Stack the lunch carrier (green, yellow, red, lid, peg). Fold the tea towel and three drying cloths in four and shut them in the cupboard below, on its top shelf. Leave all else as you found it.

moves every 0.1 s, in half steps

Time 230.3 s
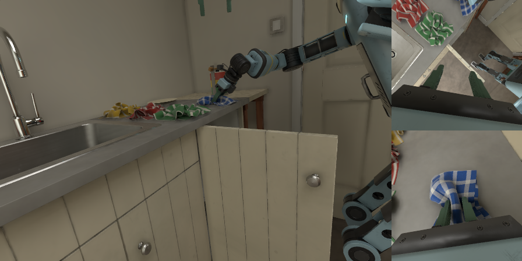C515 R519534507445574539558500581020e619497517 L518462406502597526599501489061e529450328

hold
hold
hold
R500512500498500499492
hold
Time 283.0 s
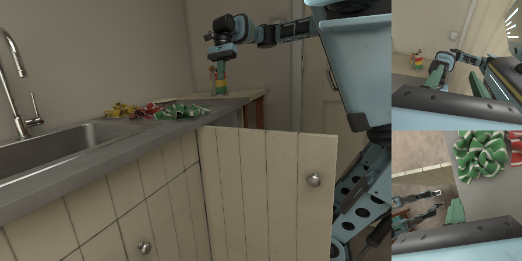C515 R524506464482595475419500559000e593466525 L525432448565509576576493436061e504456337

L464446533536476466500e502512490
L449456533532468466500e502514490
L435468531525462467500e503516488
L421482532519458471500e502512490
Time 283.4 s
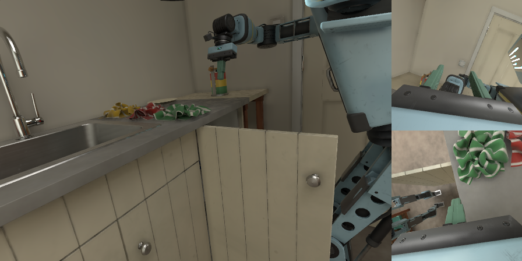C515 R524506464482595475419500559000e593466526 L513423455542477588588485455061e505458335

L414494528515452480500e502508496
L413508526507448490500e502508496
L413522521498448495500e501506498
L414542518488448497500e499506502
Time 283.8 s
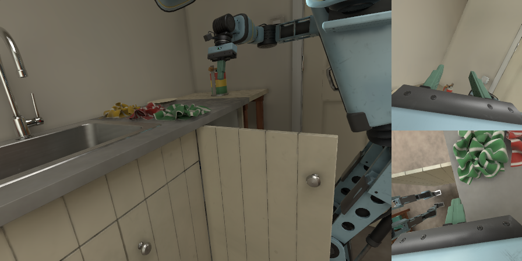C515 R524507464482595475419500559000e594465525 L494427461504473596597479490061e505460334

L418560513478450501500e500506500
L427574508469454502500e500504500
L436592501460460502500e500506500
L451606492452468501500e500506500
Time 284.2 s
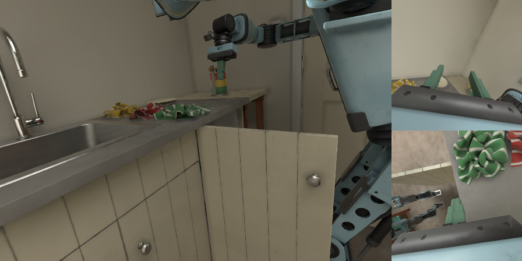C515 R524506464482595475419500559000e594465525 L479444462473498596595484526061e505461334

L465614485445476502500e500504500
L474616478441482505500e499502502
L484606471440490509500e498500504
L490598467439498511500e498502506
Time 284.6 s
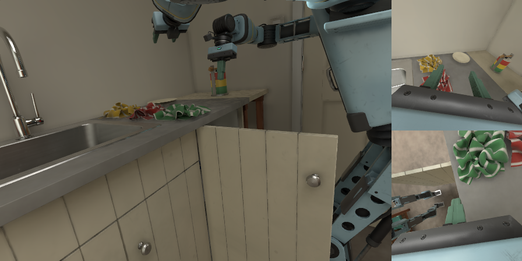C515 R524507464482595475419500559000e593466525 L474469456462537585592503540061e505462334

L496586464441506510500e497502507
L501578461444510509500e497502507
L507574457445516507500e497502507
L514564456447522506500e498500506
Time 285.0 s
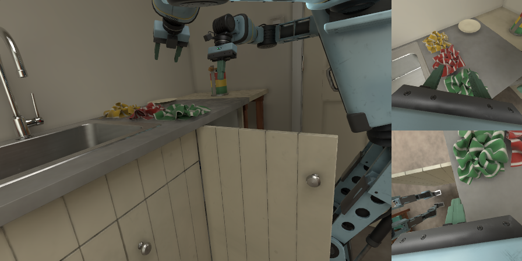C515 R524506464482595475419500559000e593466525 L475485447466566567594523524061e504463335

L522562453449526502500e498502506
L529554453452528499500e498502506
L530546454458530497500e498502510
L530540454460532496500e498502510
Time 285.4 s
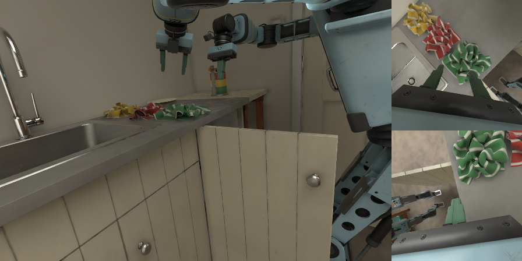C515 R524506464482595475419500559000e593466525 L481497437480586546596526494061e504463336

L530534456463534495500
L530530456466532492500
L526522459473530493500
L521516461477528492500
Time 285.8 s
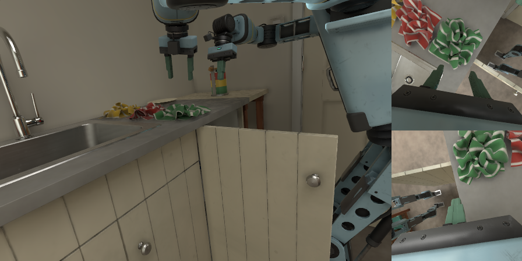C515 R524506464482595475419500559000e594465525 L487503428493596528593516466061e504463337

L516512463480526491500
L512510466483524493500
L510510472485520494500
L508508475488516493500e499508502
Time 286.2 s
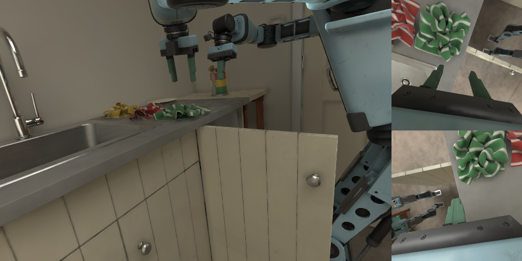C515 R524506464482595475419500559000e594465525 L490505421503599517586506449061e504463337

L505504478492514494500e500510500
L503504482493512495500
L504502486495510496500
L504502491496506498500
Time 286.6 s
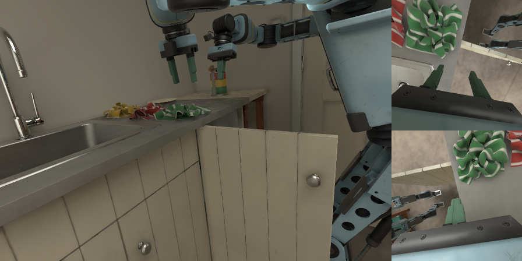C515 R524506464482595475419500559000e594465525 L491505417508599512582501442061e504464336

L502502496498502499500
hold
L500500500
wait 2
B501500500
B509499501
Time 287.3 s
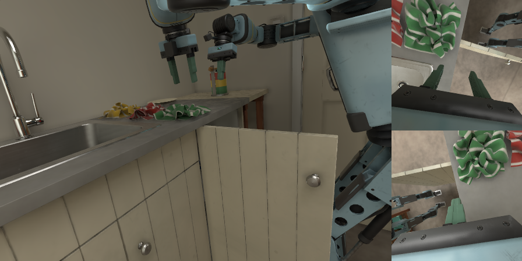C515 R524506464482595475419500559000e593466525 L491506417508599512581500442061e504465336

B524497502
B539496502
B549494503
B556494503
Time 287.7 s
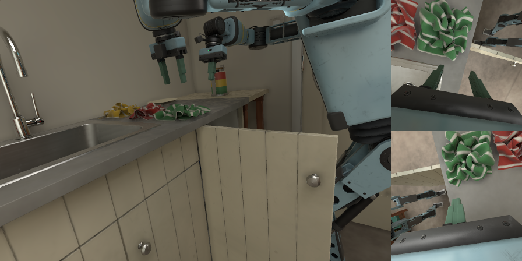C515 R515506471482595475419500558000e581465535 L482505424508599512582501442061e493465345

B556494503
B551494503
B541495503
B528497502
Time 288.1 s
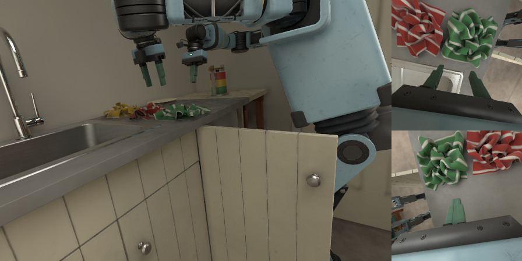C515 R496507486483595475418500557000e563465549 L464506438508599512582500443061e477465359

B513499501
hold
R507496494
hold
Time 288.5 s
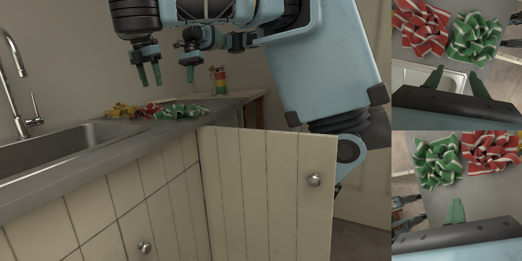C515 R492506488482595475418500557000e560466551 L460505441508599512582500443061e474465361

hold
hold
hold
hold
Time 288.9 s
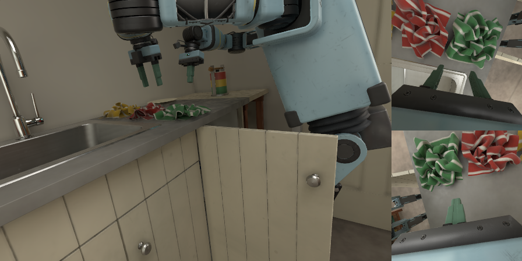C515 R492507489483595475418500557000e561466551 L460506441508599512582500443061e474465361

hold
hold
R496504498 L500504500
R492508492503500499500 L502508501500500500496
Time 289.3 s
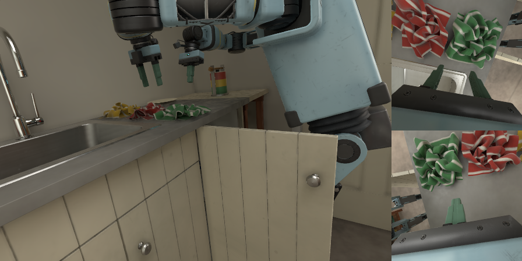C515 R492507489482595475418500557000e560466551 L460506441508599512582500443061e474465361

R481516483503500497500 L504520502
R471524477506502496500 L506530502500502500496
R464534472506502496500 L508538501
R461536468506500496500 L508540501500502500497
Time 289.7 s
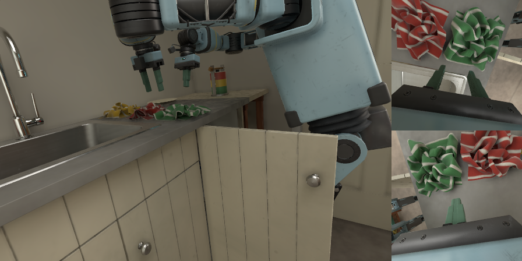C515 R486512484485596478418500558000e554467544 L461512441508599511582500442053e475467360

R463536469506500496500 L507542503
R466532472508502497500 L507538503
R476532481 L506536502
R484530487 L504532502
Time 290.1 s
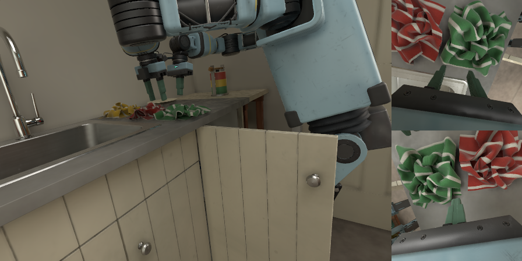C515 R479519478488598483419500558000e548469533 L463520442508599511581500442050e475470360

R492530492500500500500 L501530503
R496528494 L499528502
R496528494 L499528502
R496528494e497506492 L499528502
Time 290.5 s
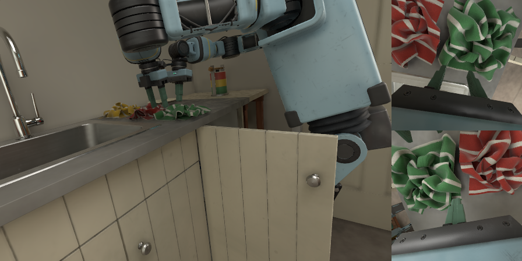C515 R478526477488598483419500558000e547473531 L463527442508599512581500442050e475473360

R498526495 L499526502
R498524495 L499524502
R498522495 L499522502
R499518497 L497520503
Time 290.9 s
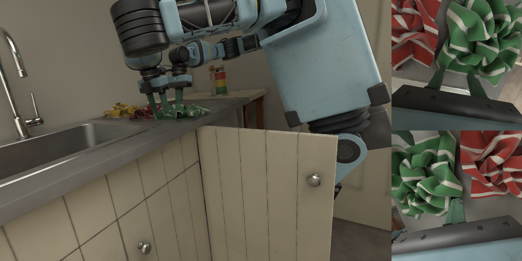C515 R477531475488598483419500558000e547475529 L463532443508599512581500442050e475475361

R499518497 L494518504
R499518497 L494516504
R500514500 L497514503
R500512500 L497512503
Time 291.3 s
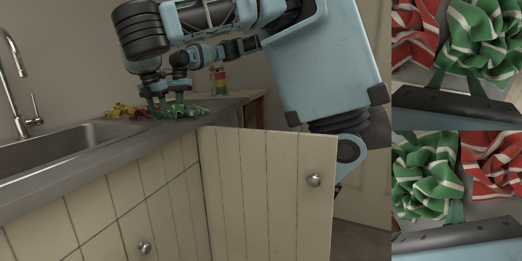C515 R477535475488598483419500558000e547477528 L462536444508599512581500442050e475476362

R500508500 L497508503
R501504498 L499504502
R500502500 L500502500
hold
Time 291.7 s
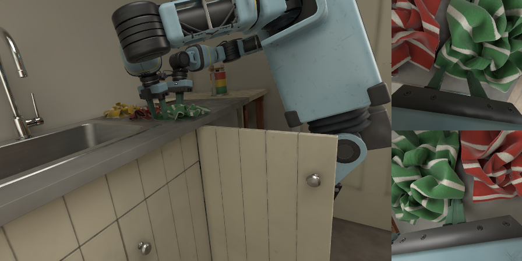C515 R477536475488598483419500558000e547477528 L461537444508599512581500442050e475477362

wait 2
R500504500 L500502500
L500506500
R500506500 L500508500
L499506502
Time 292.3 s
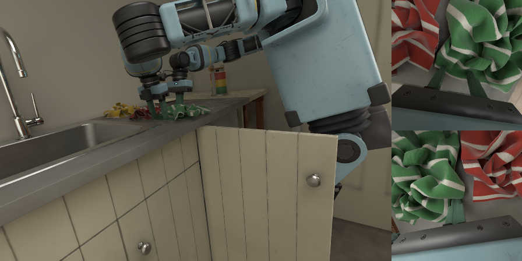C515 R477536475488598483419500558000e547477528 L462538444508599512581500442051e475477362

L499508502
L500508500500502500497
L500508500500502500509
L500506500500500500490
